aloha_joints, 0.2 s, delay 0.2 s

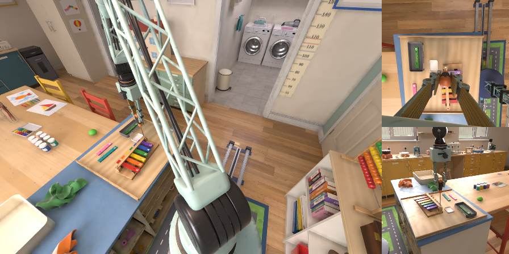R joints 32 39 109 1 33 -114, 654 -387 1012, 1 0 -100, -99 16 -1, 31. Torso joints 214. Camera 17 136 1648, 32 -65 -69, -90 -44 0
[0.559, 0.674, 1.895, 0.014, 0.570, -1.984, 0.18, 0.214]

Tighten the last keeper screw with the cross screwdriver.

[0.560, 0.681, 1.897, 0.012, 0.563, -1.984, 0.00, 0.214]
